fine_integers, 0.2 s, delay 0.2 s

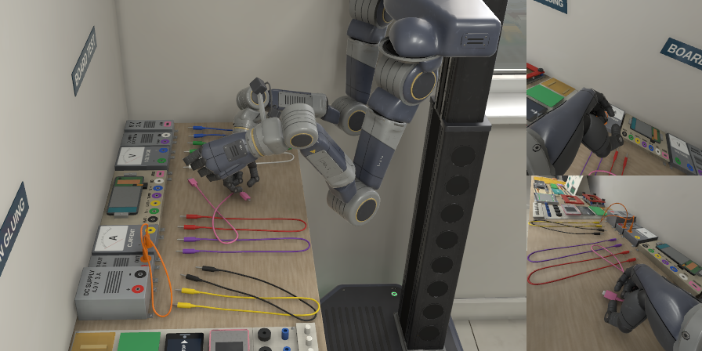R 418 97 18, -26 33 -90, 74 67 3, 9, tips 17 30 106, 18 64 107, 6 43 75, -10 40 66, -22 39 60. L 513 296 242, 50 -64 -59, -79 -62 0, 7, tips 17 -31 107, 18 -62 108, 7 -44 74, -10 -40 66, -22 -39 60. Base. Camera 422 1518 999, -3 -83 -55, -100 3 1
41804,9712,1795,-10974,-25104,-2896,900,1749,2974,10618,1766,6424,10727,624,4326,7452,-1014,4023,6602,-2172,3930,5967,51316,29619,24181,22422,-10885,11453,666,1730,-3135,10671,1777,-6249,10782,658,-4351,7381,-968,-4025,6590,-2159,-3901,5960,0,0,0

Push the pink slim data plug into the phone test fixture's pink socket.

41914,9912,1312,-12388,-24695,-3862,0,1799,3574,10418,1866,5974,10527,621,4327,7358,-1033,4040,6525,-2066,3944,5923,51324,29608,24175,22421,-10885,11453,671,1731,-3116,10675,1780,-6185,10781,652,-4358,7309,-968,-4025,6565,-2122,-3908,5899,5,-2,-2
